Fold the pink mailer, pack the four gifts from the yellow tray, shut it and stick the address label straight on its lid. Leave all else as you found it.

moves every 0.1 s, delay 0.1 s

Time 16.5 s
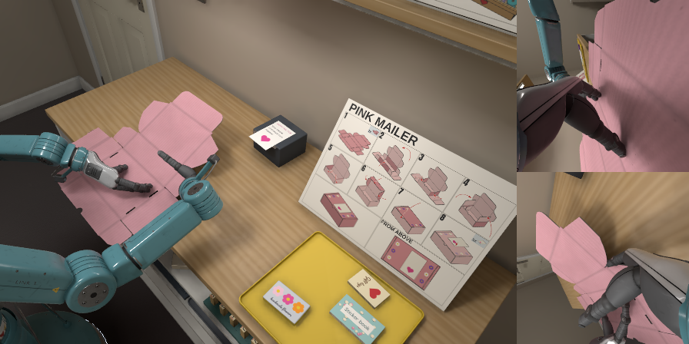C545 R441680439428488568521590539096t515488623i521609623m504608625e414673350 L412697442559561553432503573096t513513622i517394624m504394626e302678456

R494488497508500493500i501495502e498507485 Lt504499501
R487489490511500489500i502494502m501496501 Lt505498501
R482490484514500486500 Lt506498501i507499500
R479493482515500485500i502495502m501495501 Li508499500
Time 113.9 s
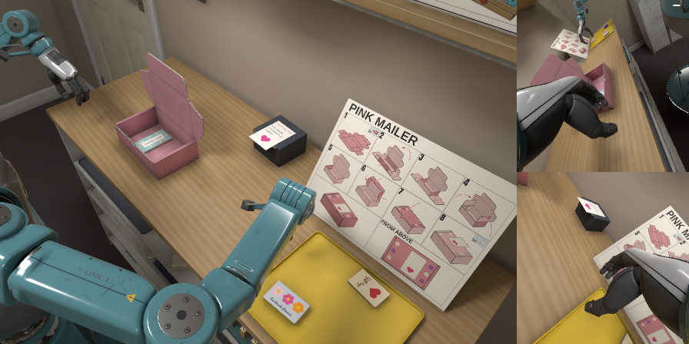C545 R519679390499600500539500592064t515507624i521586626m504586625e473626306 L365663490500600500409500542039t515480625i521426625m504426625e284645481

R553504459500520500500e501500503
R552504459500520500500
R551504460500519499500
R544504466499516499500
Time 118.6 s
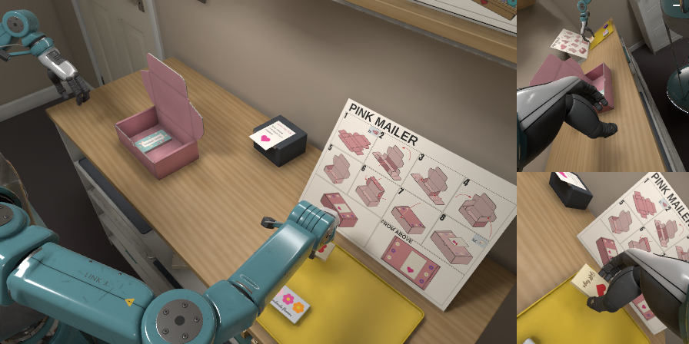C545 R529684381501600500552500586045t515516624i521576626m504576625e472628305 L365663490500600500409500542039t515480625i521426625m504426625e284645481

R449494541500481501500e504498509
R449493541501481501500
R448494541501481501500
R448494541500481501500
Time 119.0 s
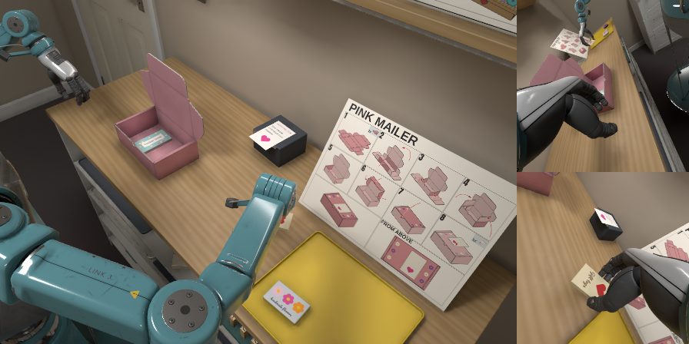C545 R507681398500600500526500597045t515516624i521576626m504576625e473628308 L365663490500600500409500542039t515480625i521426625m504426625e284645481

R449494541500481500500
R449494541500481500500e506503531
R449494541500481501500e506501536
R448494540500481501500
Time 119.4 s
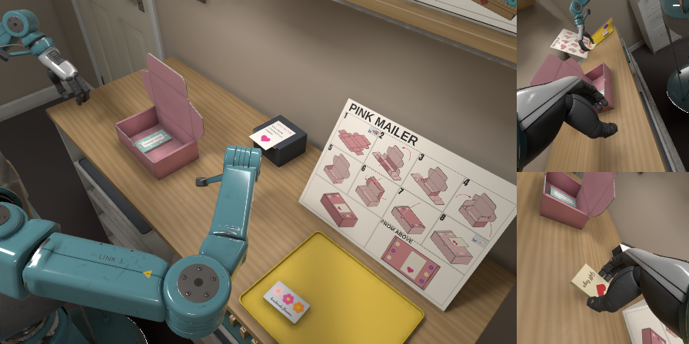C545 R484679416500600500498500600045t515516624i521576626m504576625e476630319 L365663490500600500409500542039t515480625i521426625m504426625e284645481

R449494540500482500500
R449494541500482500500
R449494541501481500500
R450495541501482501500
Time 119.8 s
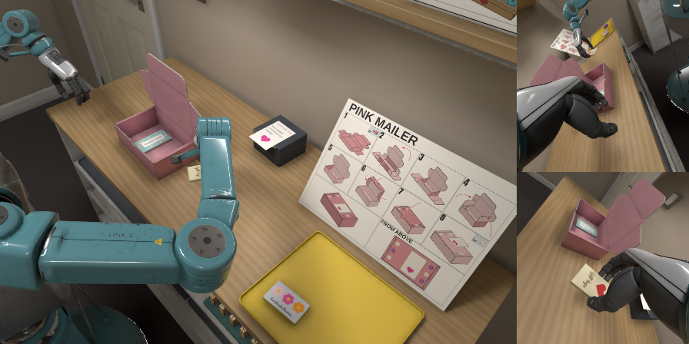C545 R462676434500600499470501596045t515516624i521576626m504576625e477631338 L365663490500600500409500542039t515480625i521426625m504426625e284645481

R453495541500484501500e489499551
R457497543500487500500e485497552
R460498545500490500500e480497551
R462500546501491500500
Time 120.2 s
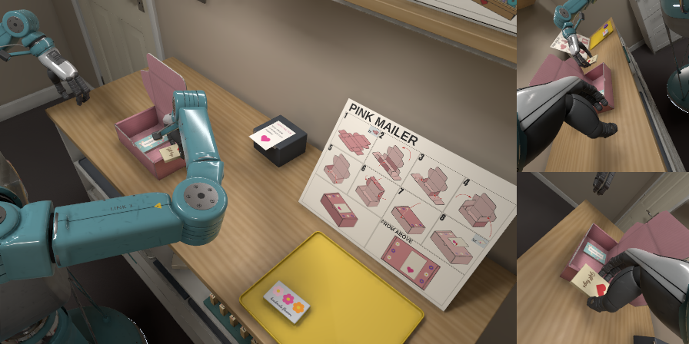C545 R443675452500600499450501586045t515516624i521576626m504576625e472631360 L365663490500600500409500542039t515480625i521426625m504426625e284645481

R462500546501492500500
R463500545501492500500
R464500544501492500500
R468502539501493500500e461488541
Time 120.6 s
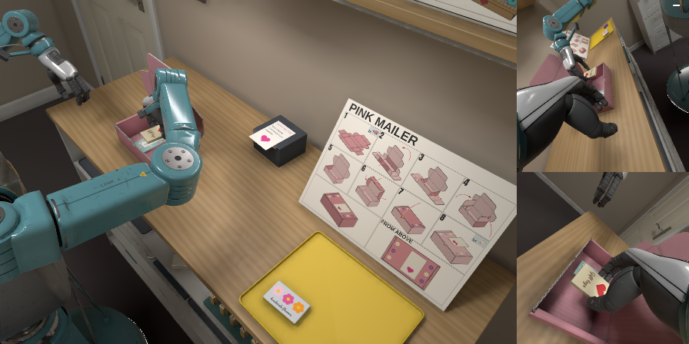C545 R426674471500600499439500579045t515516624i521576626m504576625e459631382 L365663490500600500409500542039t515480625i521426625m504426625e284645481

R474506532501494500500e464486533
R486515522501497499500e472495521
R494526511e482508511
R498535504501500500500e489516504
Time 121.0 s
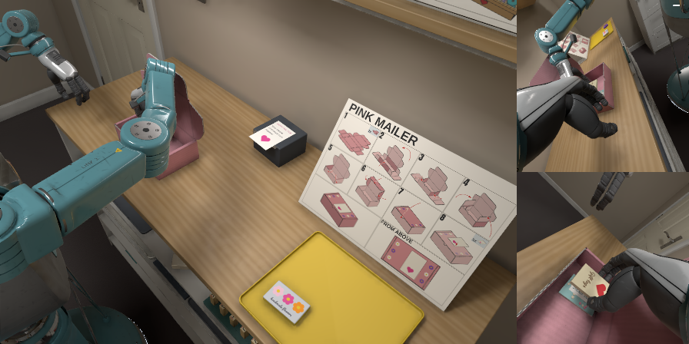C545 R417679483500600499433501575045t515516624i521576626m504576625e443627396 L365663490500600500409500542039t515480625i521426625m504426625e284645481

R500537501
R501530500
R500520501
R500510500
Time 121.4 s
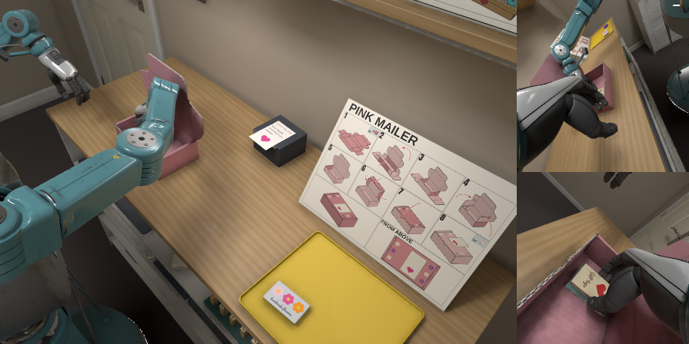C545 R417693484500600500433500575045t515516624i521576626m504576625e439634397 L365663490500600500409500542039t515480625i521426625m504426625e284645481

hold
hold
hold
Rt500508499i500495499m500497500
Rt501500500i500499500m500499500
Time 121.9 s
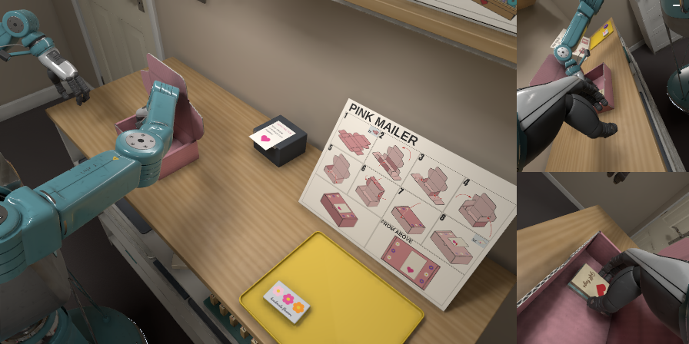C545 R417694484500600500433500575045t515516624i521576626m504576625e438636398 L365663490500600500409500542039t515480625i521426625m504426625e284645481

Rt500499500i500501500m500501500
Rt500499500i500502500m500502500
Rt500499500i500503500m500503500
Rt500498500i500503500m500503500
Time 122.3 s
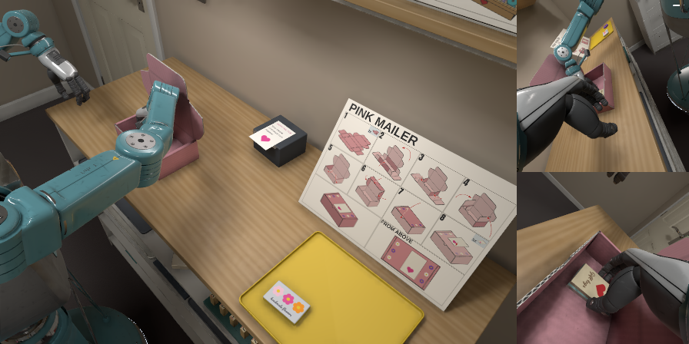C545 R417694484500600500433500575049t516513624i521578626m504577625e438636398 L365663490500600500409500542039t515480625i521426625m504426625e284645481

Rt500496500i500503500m500503500
Rt500498500i500503500m500503500
hold
Rt500501500
R500495500
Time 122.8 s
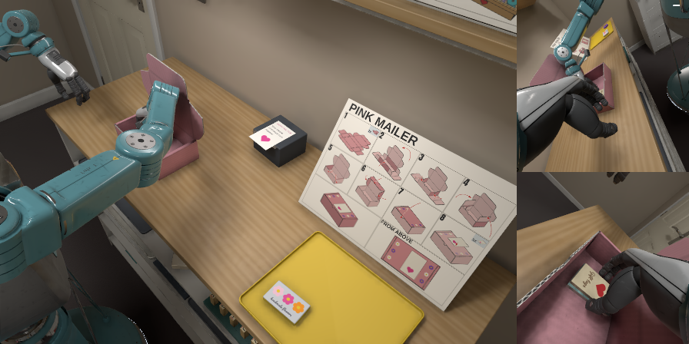C545 R417694484500600500433500575056t516511624i521581626m504581625e438636398 L365663490500600500409500542039t515480625i521426625m504426625e284645481

R500485500
R500472500
R499460499
R500459495
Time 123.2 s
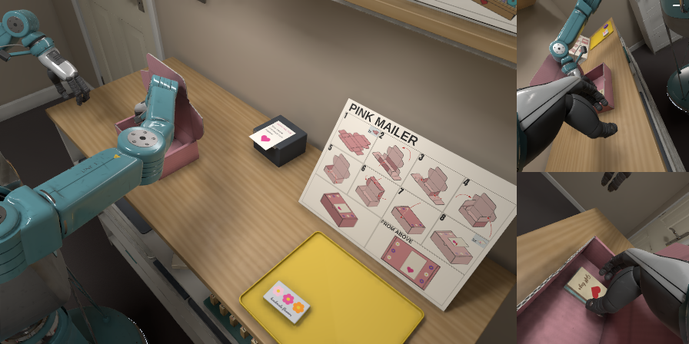C545 R417688484500600500433500575055t516512624i521582626m504582625e440633397 L365663490500600500409500542039t515480625i521426625m504426625e284645481

R504468488499501500500e521482490
R510481477499503500500e531488479
R517492464500505500500e542493466
R523497453500506501500
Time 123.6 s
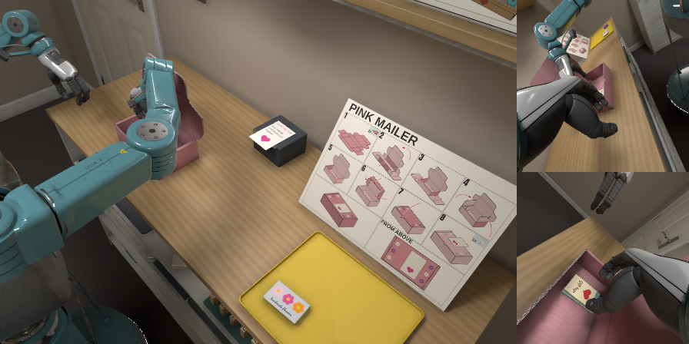C545 R419674479501600500435501576055t516512624i521582626m504582625e449625392 L365663490500600500409500542039t515480625i521426625m504426625e284645481

R527499444500506501500
R529499440499507501500
R529499439499507501500e533496439
R530500440499508500500e526494438 L500500500
